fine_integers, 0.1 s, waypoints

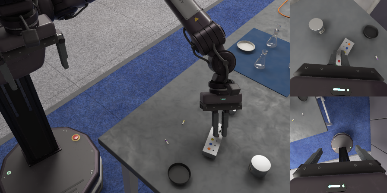R 373 52 294, 0 0 -100, 0 -100 0, 110. L 623 436 40, 48 -31 -82, -54 -84 0, 14. Camera 896 -31 715, -56 40 -72, 58 81 0
37267,5158,29382,31395,1,-29,11000,62267,43649,3969,27315,-8058,8639,1364

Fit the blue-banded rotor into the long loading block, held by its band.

37249,5103,29370,31406,1,-13,11000,61756,44405,5193,27354,-7904,8601,1364
